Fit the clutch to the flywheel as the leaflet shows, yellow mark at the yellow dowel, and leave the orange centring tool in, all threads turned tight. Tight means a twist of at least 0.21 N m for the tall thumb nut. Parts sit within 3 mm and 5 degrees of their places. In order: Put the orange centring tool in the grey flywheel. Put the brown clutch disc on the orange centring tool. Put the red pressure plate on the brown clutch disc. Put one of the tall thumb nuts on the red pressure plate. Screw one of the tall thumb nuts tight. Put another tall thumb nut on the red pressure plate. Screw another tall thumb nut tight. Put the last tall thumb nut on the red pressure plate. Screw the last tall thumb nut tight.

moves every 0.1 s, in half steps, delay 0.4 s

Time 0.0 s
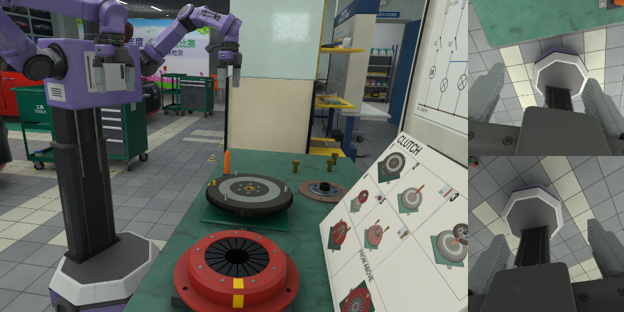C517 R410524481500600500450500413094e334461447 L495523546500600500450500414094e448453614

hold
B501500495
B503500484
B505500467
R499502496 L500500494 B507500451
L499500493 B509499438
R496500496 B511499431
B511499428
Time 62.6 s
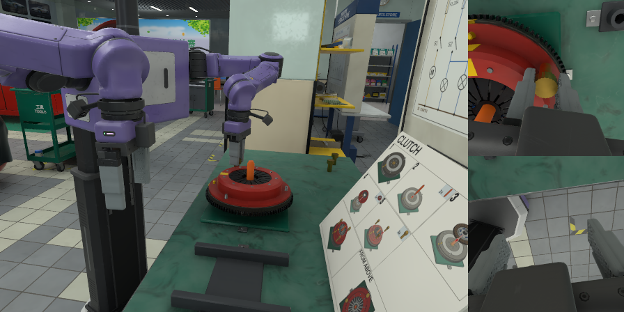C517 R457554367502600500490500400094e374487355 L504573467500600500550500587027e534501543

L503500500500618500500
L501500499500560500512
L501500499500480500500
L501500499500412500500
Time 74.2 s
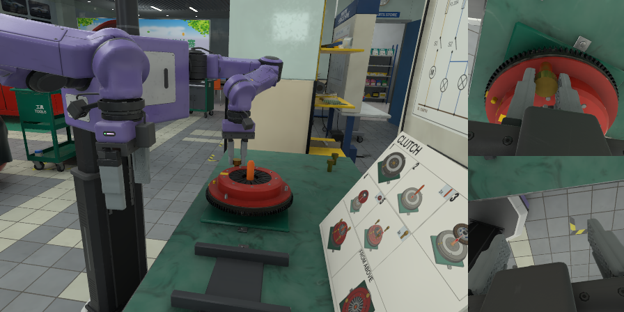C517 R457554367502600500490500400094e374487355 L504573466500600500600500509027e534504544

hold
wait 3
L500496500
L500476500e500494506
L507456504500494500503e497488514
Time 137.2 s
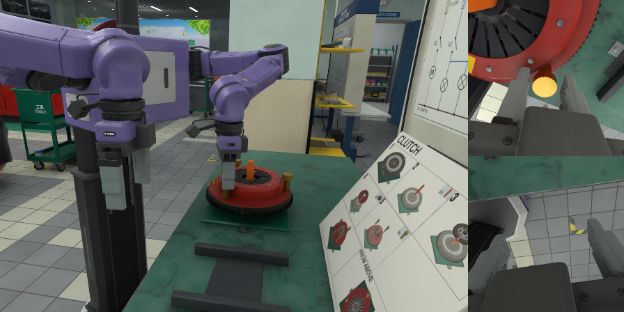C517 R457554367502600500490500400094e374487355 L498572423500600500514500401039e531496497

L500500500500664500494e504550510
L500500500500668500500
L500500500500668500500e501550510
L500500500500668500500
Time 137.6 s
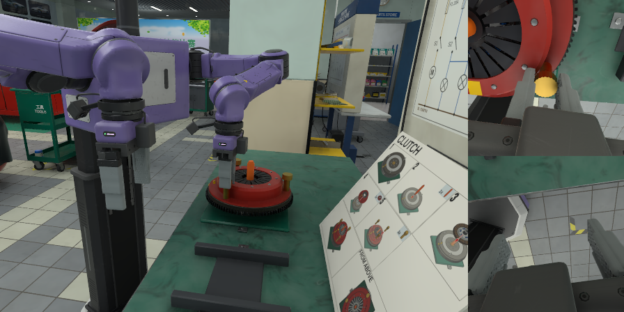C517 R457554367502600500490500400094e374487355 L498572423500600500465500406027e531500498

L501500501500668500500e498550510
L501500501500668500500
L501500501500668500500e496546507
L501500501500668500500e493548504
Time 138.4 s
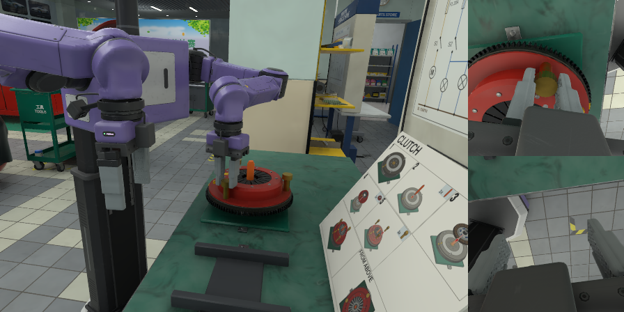C517 R457554367502600500490500400094e374487355 L497573423500600500416500554027e531514499

L503500500500668500500e487544501
L503500500500666500500e484544498
L503500500500666500500
L503500500500668500500e483544503
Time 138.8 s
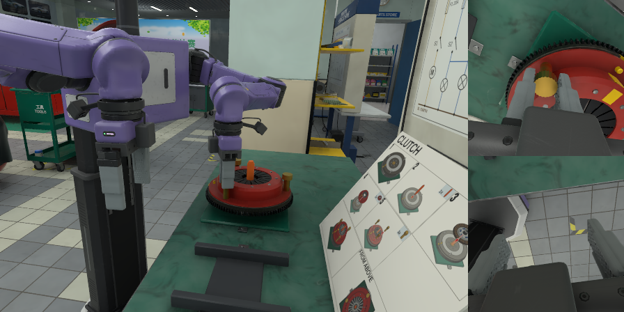C517 R457554367502600500490500400094e374487355 L497573423500600500490500599027e530521500

L503500500500668500500e480544500
L503500500500668500500e477548500
L501500499500668500500
L501500499500660500500e476544498
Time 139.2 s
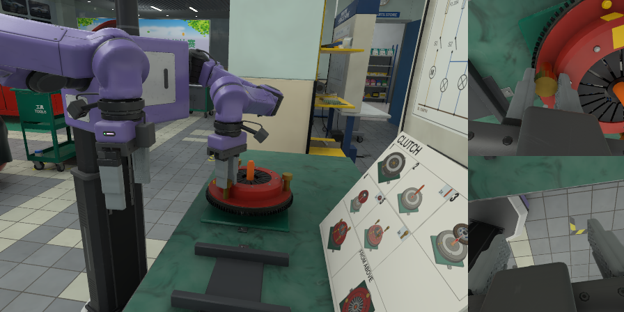C517 R457554367502600500490500400094e374487355 L497573423500600501571500570027e528528500

L501500499500618500500
L501500499499562501512
L501500499499480501500
L501500499500412500500e513478502
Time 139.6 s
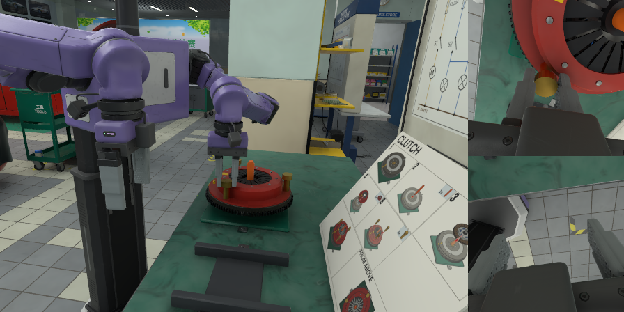C517 R457554367502600500490500400094e374487355 L498573423500600501599500488027e525535500

L500500500500364500500
L499500501500344500500e520460500
L499500501500336500500e521458502
L499500501500334500500e518460502
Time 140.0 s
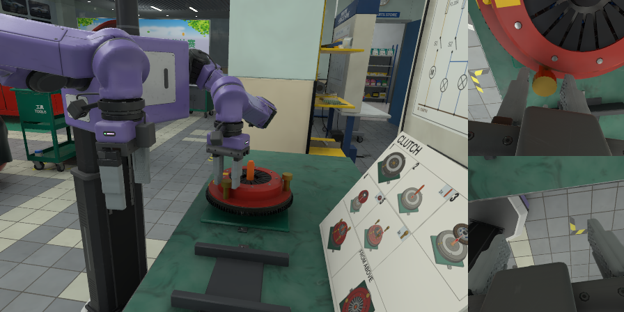C517 R457554367502600500490500400094e374487355 L498573423500600500592500461039e523538500

L500500500500332500500
L500498500500332500500e517456500
L500498500500332500500e514458497
L500498500500332500500
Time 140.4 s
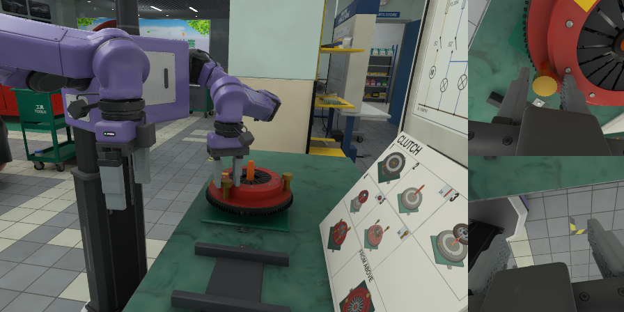C517 R457554367502600500490500400094e374487355 L498573423500600501592500540039e526532500

L500500500500332500500e513458499
L500500500500332500500e511458500
L500500500500334500500e510462502
L500498500500334500500e507458496
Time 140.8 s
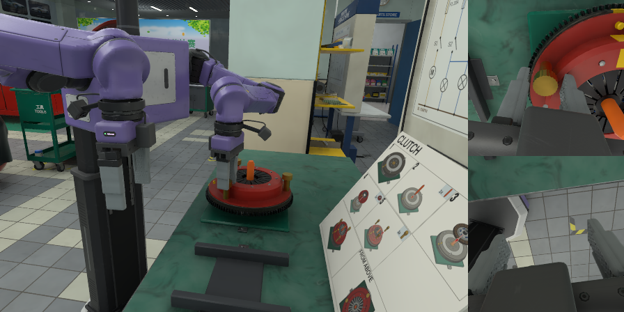C517 R457554367502600500490500400094e374487355 L498573423500600500526500596039e529526500

L500498500500334500500e508456500
L500500500500332500500e507454499
L500500500500332500500e504458496
L500500500500332500500
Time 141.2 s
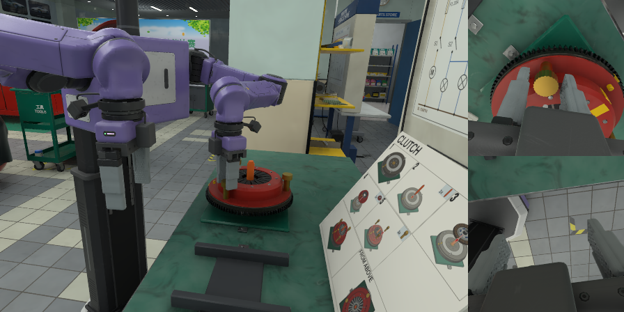C517 R457554367502600500490500400094e374487355 L498573423500600500441500581039e531519500

L500500500500332500500e501456493
L501498501500332500500
L501500501500332500500e500458494
L501498501500332500500
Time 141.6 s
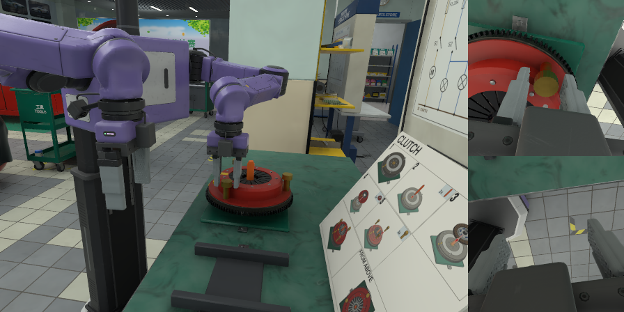C517 R457554367502600500490500400094e374487355 L498573423500600500400500505039e532512499

L500500500499332501500e496454493
L500498500500342500500e494454491
L500500500500382500500
L500498500500438500484
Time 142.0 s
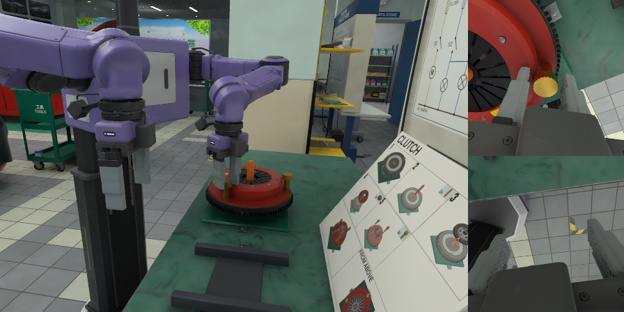C517 R457554367502600500490500400094e374487355 L498573423500600500434500425039e532505498

L500500500500516500500e501510501
L500498500500582500500
L500500500499626501500e506540509
L500500500499646501500e507544510
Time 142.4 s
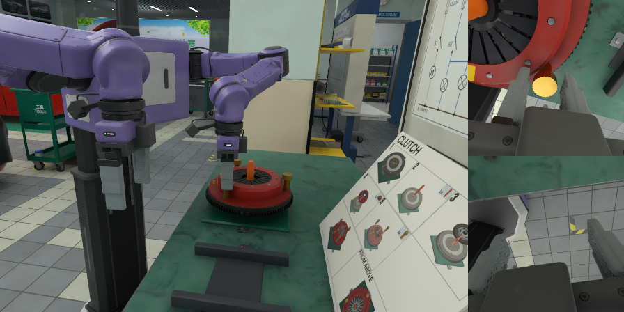C517 R457554367502600500490500400094e374487355 L498573423500600500506500400039e531498497

L500500500500654500494e504550510
L500500500500656500500
L500500500500656500500e500546506
L500500500500656500500e500548508
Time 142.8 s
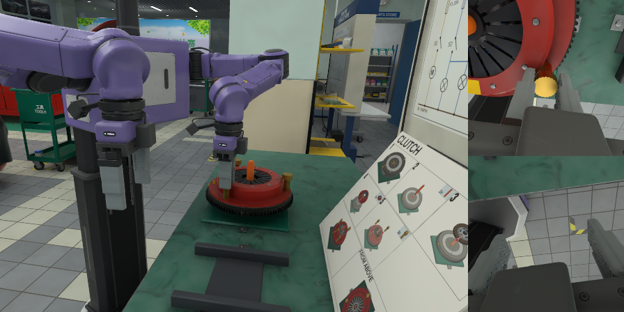C517 R457554367502600500490500400094e374487355 L498573423500600500478500402027e531500497

L501500501500656500500
L501500501500656500500e497544506
L501500501500656500500
L501500501500656500500e494546506
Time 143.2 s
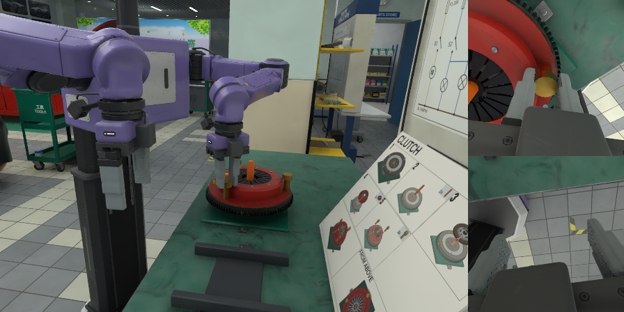C517 R457554367502600500490500400094e374487355 L498573423500600500409500459027e532507499

L501500501500656500500
L501500501500656500500e491544503
L501500501500656500500e490542501
L503500500500658500500
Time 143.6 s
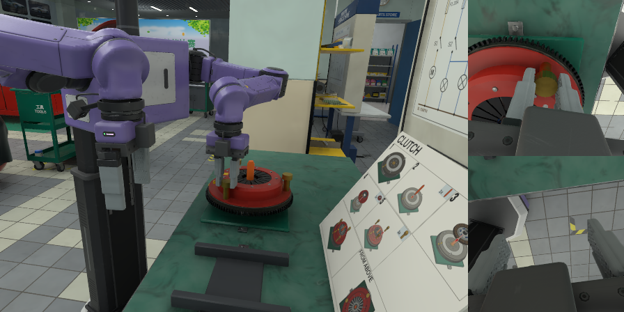C517 R457554367502600500490500400094e374487355 L497573423500600500409500540027e532514499

L503500500500658500500e490540504
L503500500500658500500e487542501
L503500500500656500500e484544498
L503500500500656500500
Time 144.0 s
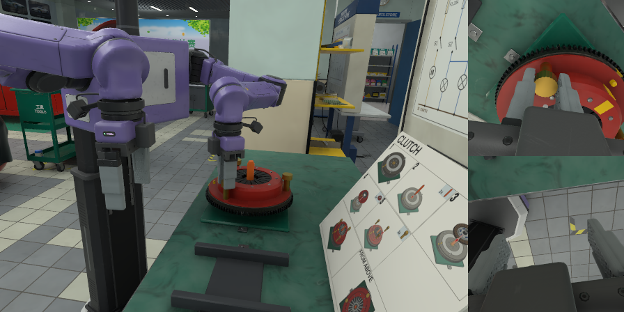C517 R457554367502600500490500400094e374487355 L497573423500600500469500595027e530520500

L503500500500656500500e483542500
L503498500500656500500
L503498500500656500500e480542497
L501500499500650500500
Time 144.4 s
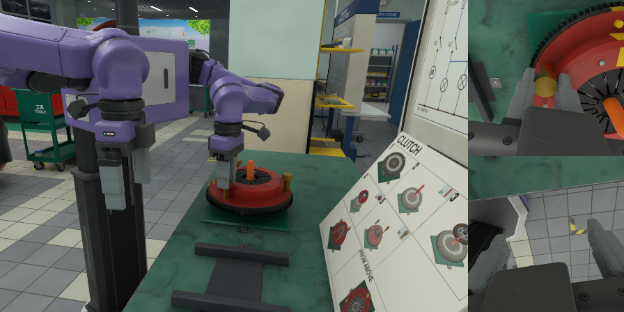C517 R457554367502600500490500400094e374487355 L497573423500600500550500587027e529526500

L501500501500612500500
L501500501500568500500
Le494512500
hold
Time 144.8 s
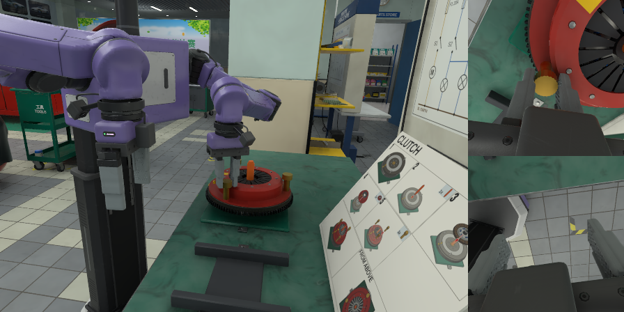C517 R457554367502600500490500400094e374487355 L498573423500600500595500532027e526532500

hold
hold
L501500501500544500500
L501500501500586500500e486522500
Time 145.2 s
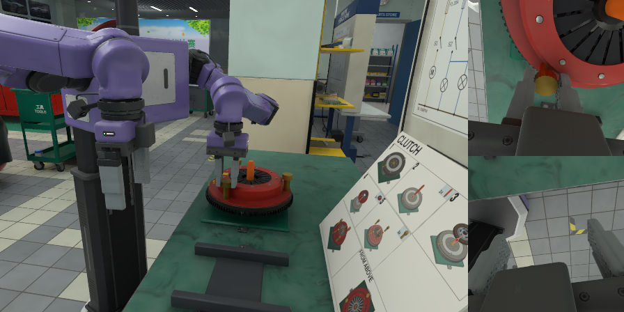C517 R457554367502600500490500400094e374487355 L498573423500600500599500484027e525536500

L501500501500624500500
L501500501500634500500e475538497
L501500501500602500500
L503500500500562500500
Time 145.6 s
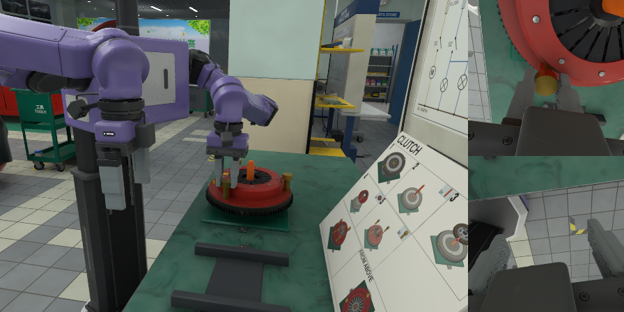C517 R457554367502600500490500400094e374487355 L497573423500600500597500475027e524537500

hold
hold
hold
hold
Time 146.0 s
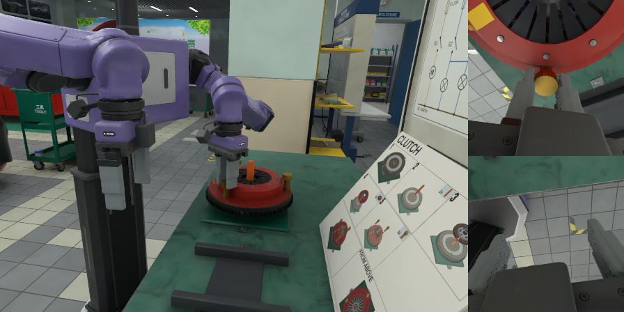C517 R457554367502600500490500400094e374487355 L498573423500600500565500424027e521541500

L500500500500500500500
hold
hold
hold
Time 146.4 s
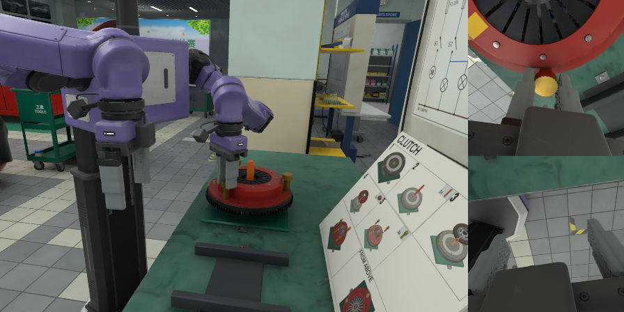C517 R457554367502600500490500400094e374487355 L498573423500600500559500419027e521542500

hold
hold
hold
hold
L500500500500500500519
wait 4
L500486500
L500464500499502499540
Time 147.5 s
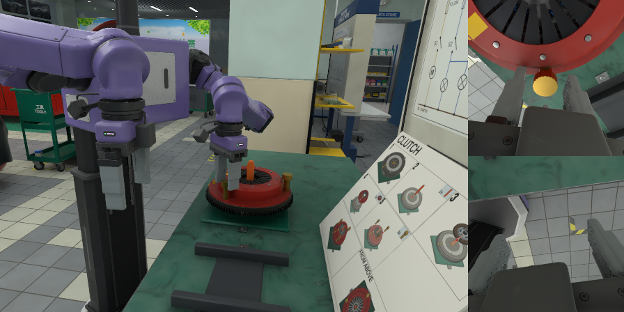C517 R457554367502600500490500400094e374487355 L498573423500600500559500419046e521542500

L507432510499496499540
L514404526500490500540e545420509
L528394551500480500518e555410536
L543402578500476500500e556412566
L555420602500472500500e551424598
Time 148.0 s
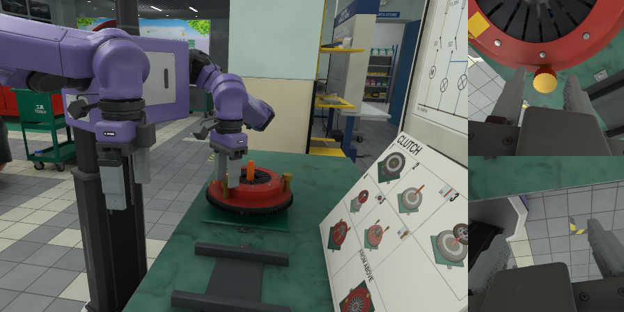C517 R457554367502600500490500400094e374487355 L498570423500600500558500419061e521541499

L562436618501472501500e543438621
L567450628501470501500e528450635
L569462631501470501500e514460643
L571470632503470500500e501466650
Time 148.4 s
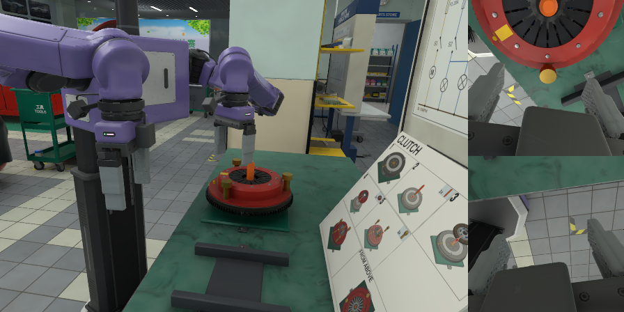C517 R457555367502600500490500400094e374487355 L502555430501600499566499425094e529528503

L569478634503470500500e487468653
L571482635503470500500e473472652
L571486635503470500500e460470651
L572490637503470500500e446458651
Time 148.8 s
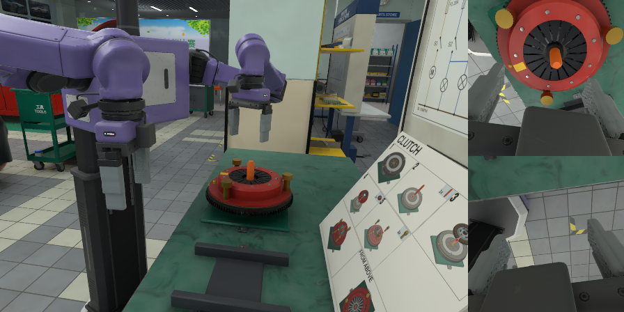C517 R457554367502600500490500400094e374487355 L513547449501600499577499436094e535520523

L571492635501470499500
L568494627501474499500
L560496612500482500500
L547498591
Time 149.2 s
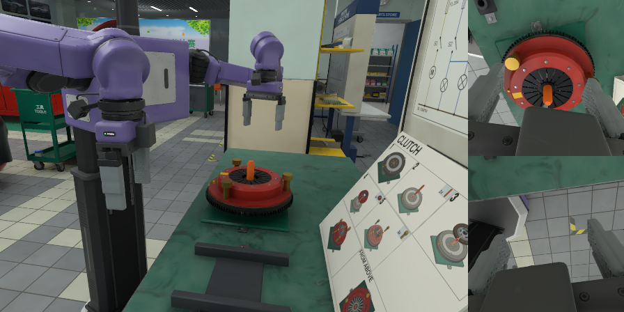C517 R457554367502600500490500400094e374487355 L523544470500600499586499449094e532516547

L536500568
L524500544
L514500523501498499500
hold
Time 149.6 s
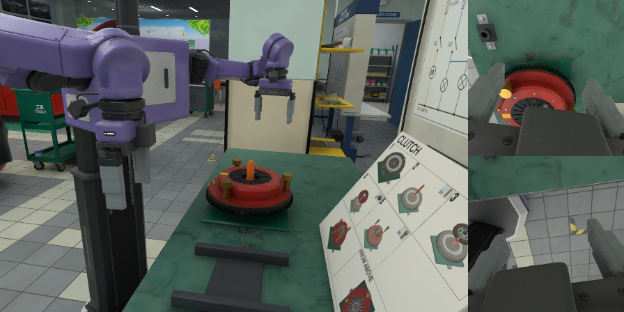C517 R457554367502600500490500400094e374487355 L534543489501600499592499460094e521508568

hold
hold
hold
hold
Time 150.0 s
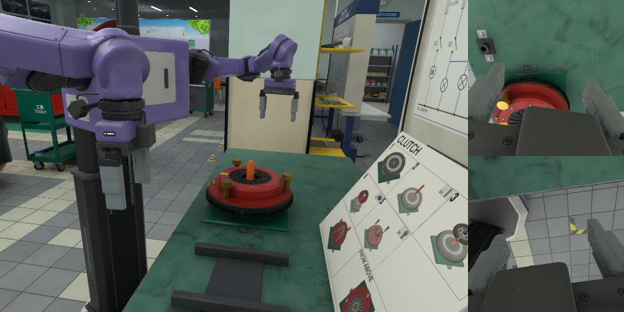C517 R457554367502600500490500400094e374487355 L537543496501600500592499461094e515504575

hold
hold
hold
hold
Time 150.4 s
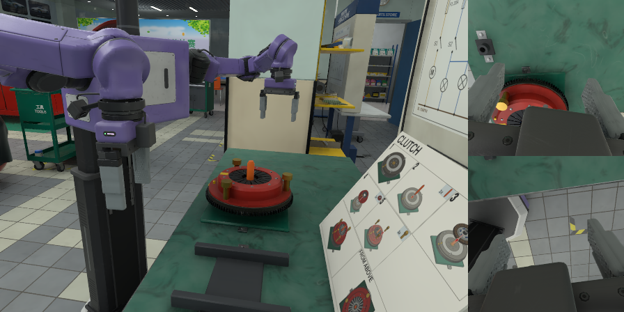C517 R457554367502600500490500400094e374487355 L538543496501600500592499462094e515504575

hold
hold
hold
hold
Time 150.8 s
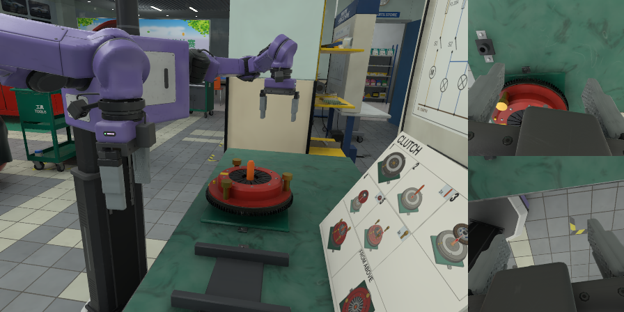C517 R457554367502600500490500400094e374487355 L538543496501600500592499462094e515504575

done
